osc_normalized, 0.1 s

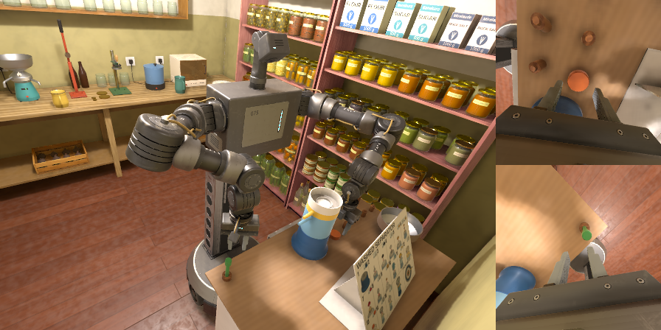R 421 -295 1017, -1 0 -100, -55 -84 0, 34. L 490 171 921, 0 0 -100, 100 8 0, 57. Base. Camera 847 -634 1685, -65 52 -55, 57 82 11

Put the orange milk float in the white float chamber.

[-0.006, -0.046, -0.039, 0.000, 0.000, 0.000, 0.39, 0.000, 0.000, 0.000, 0.000, 0.000, 0.000, -0.05, 0.000, 0.000, 0.000]
